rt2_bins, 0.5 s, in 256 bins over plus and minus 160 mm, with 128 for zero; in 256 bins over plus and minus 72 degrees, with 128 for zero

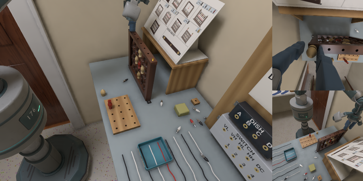R 630 394 291, 0 -1 -100, 4 -100 1, 40. Camera 591 -421 690, 6 67 -74, 100 -6 4

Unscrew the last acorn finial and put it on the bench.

0 116 135 128 128 128 26 143
